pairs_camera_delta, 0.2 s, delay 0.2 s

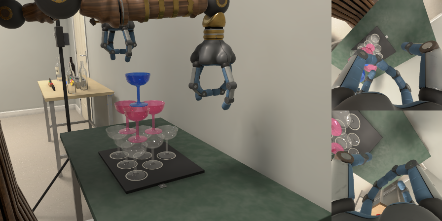R 141 -34 849, 1 97 26, 46 22 -86, 115, tips 0 -67 179, 8 0 149, 0 67 179, -8 0 148. L -193 -225 1149, 1 97 25, -57 -20 80, 115, tips 0 67 179, 8 0 148, 0 -67 179, -8 0 149. Base. Camera 486, -1 -97 -26

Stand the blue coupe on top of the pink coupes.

R: position x=+0 y=+0 z=+0 rotation rx=-0.1 ry=+0.0 rz=+0.0 grip=-1 thumb thumb_x=+0 thumb_y=+0 thumb_z=+0 index index_x=-8 index_y=+0 index_z=-7 middle middle_x=+0 middle_y=+0 middle_z=+0 ring ring_x=+6 ring_y=+0 ring_z=-6 | L: position x=-21 y=-10 z=+40 rotation rx=+0.4 ry=-0.1 rz=+0.2 grip=-1 thumb thumb_x=+0 thumb_y=+0 thumb_z=+0 index index_x=-7 index_y=+0 index_z=-6 middle middle_x=+0 middle_y=-1 middle_z=+1 ring ring_x=+8 ring_y=+0 ring_z=-6 | base forward=+0 left=+0 turn_left=+0.0
